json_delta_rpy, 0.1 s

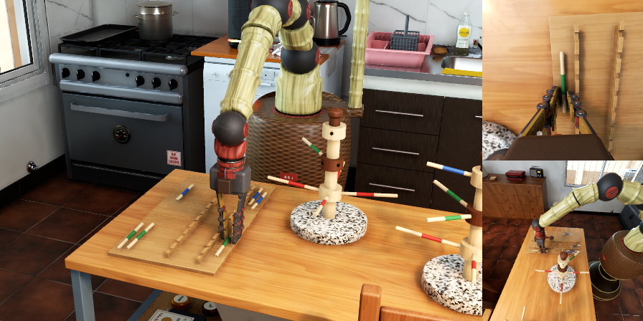R 753 -59 30, 0 0 -100, -10 -99 0, 20. Base. Camera 2093 287 795, -90 -21 -38, -23 97 0

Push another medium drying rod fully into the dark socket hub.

{"arm": {"grip": 0.00}}
